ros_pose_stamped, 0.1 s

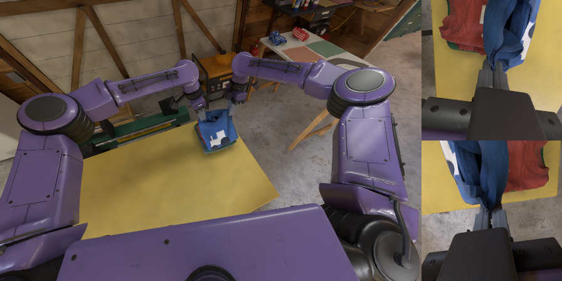R 575 -168 186, -14 14 -98, 96 27 -10, 8. L 546 -31 205, -3 -20 -98, -96 -28 9, 5. Base. Head -8 58. Camera 118 -10 683, 53 -7 -85, -14 -99 0
right_pose: {position: {x: 0.5746, y: -0.1679, z: 0.1864}, orientation: {x: -0.605, y: -0.791, z: -0.013, w: 0.096}}
right_gripper: {position: 0.0079}
left_pose: {position: {x: 0.5464, y: -0.0308, z: 0.2048}, orientation: {x: 0.798, y: -0.594, z: 0.045, w: 0.089}}
left_gripper: {position: 0.0050}
base: {forward: 0.0000, left: 0.0000, turn_left: 0.000}
head: {pan: -0.138, tilt: 1.011}

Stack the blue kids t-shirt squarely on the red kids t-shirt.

right_pose: {position: {x: 0.5896, y: -0.1639, z: 0.1732}, orientation: {x: -0.604, y: -0.790, z: -0.008, w: 0.099}}
right_gripper: {position: 0.0065}
left_pose: {position: {x: 0.5647, y: -0.0253, z: 0.1896}, orientation: {x: 0.798, y: -0.593, z: 0.040, w: 0.097}}
left_gripper: {position: 0.0000}
